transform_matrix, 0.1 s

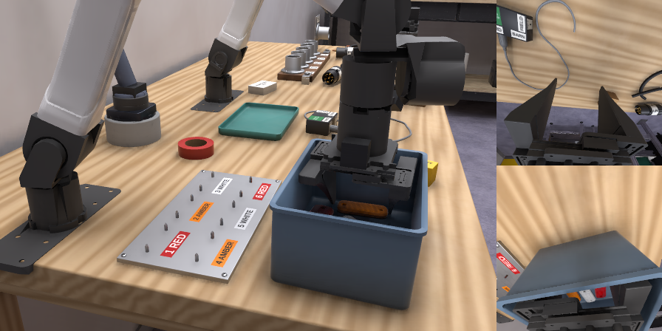R 430 -166 820, 2 1 -100, 99 -11 2, 71. L 397 297 913, 1 3 -100, 5 100 3, 75. Camera 440 -729 1104, -26 88 -40, 96 29 1
right matrix: 0.107 0.994 0.021 0.430 0.994 -0.108 0.010 -0.166 0.012 0.020 -1.000 0.820; gripper: 0.071
left matrix: -0.999 0.051 0.012 0.397 0.051 0.998 0.030 0.297 -0.010 0.030 -0.999 0.913; gripper: 0.075

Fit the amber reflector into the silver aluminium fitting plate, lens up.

right matrix: 0.109 0.994 0.020 0.430 0.994 -0.109 0.009 -0.166 0.012 0.019 -1.000 0.817
